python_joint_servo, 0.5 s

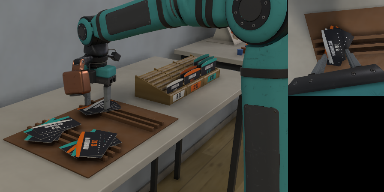R joints 18 4 103 0 73 -114, 653 -198 32, 0 0 -100, -100 -9 0, 59. Camera 16 602 430, 48 -81 -34, -86 -51 2
arm.servo_j([0.323, 0.067, 1.802, 0.000, 1.274, -1.982])
arm.gripper.move(0.059)

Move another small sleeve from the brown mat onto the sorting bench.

arm.servo_j([0.323, 0.067, 1.811, 0.000, 1.260, -1.982])
